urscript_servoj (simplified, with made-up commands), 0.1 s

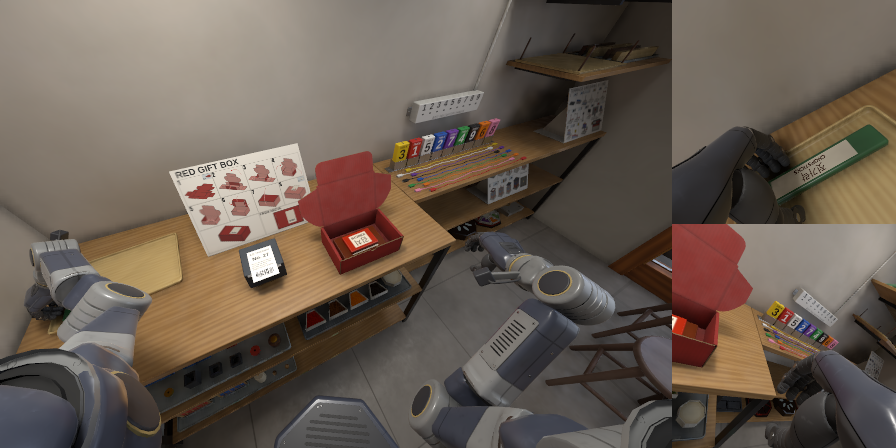R joints -10 17 45 122 21 -87 -32, 471 -318 1002, 34 0 -94, 94 0 34, 36, tips 15 22 124, 21 72 125, 4 72 125, -12 72 122, -27 75 109. L joints 53 63 26 18 -58 -58 78, 356 802 843, 14 9 -99, 56 -83 0, 48, tips 15 -16 125, 21 -78 125, 4 -78 125, -13 -79 122, -27 -81 109. Torso joints 611. Base. Head 4 46. Camera 113 7 1473, 69 5 -72, 7 -100 0
right: servoj([-0.1727, 0.2956, 0.7925, 2.1270, 0.3592, -1.5110, -0.5511])
right: rq_move(160)
right: set_thumb([0.015, 0.022, 0.124])
right: set_index([0.021, 0.072, 0.125])
right: set_middle([0.004, 0.072, 0.125])
right: set_ring([-0.012, 0.072, 0.122])
right: set_little([-0.027, 0.075, 0.109])
left: servoj([0.9323, 1.1068, 0.4618, 0.3194, -1.0036, -1.0185, 1.3653])
left: rq_move(129)
left: set_thumb([0.015, -0.016, 0.125])
left: set_index([0.021, -0.078, 0.125])
left: set_middle([0.004, -0.078, 0.125])
left: set_ring([-0.013, -0.079, 0.122])
left: set_little([-0.027, -0.081, 0.109])
set_torso([0.611])
set_base([0.000, 0.000, 0.0000])
set_head([0.0689, 0.8031])

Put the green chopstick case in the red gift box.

right: servoj([-0.1735, 0.2957, 0.7918, 2.1269, 0.3578, -1.5105, -0.5503])
right: set_thumb([0.015, 0.021, 0.124])
right: set_ring([-0.012, 0.073, 0.122])
right: set_little([-0.027, 0.074, 0.109])
left: servoj([0.9398, 1.1136, 0.4554, 0.2912, -1.0094, -1.0074, 1.3834])
left: rq_move(127)
left: set_thumb([0.015, -0.015, 0.125])
set_base([0.000, 0.000, -0.0001])
set_head([0.0678, 0.8031])
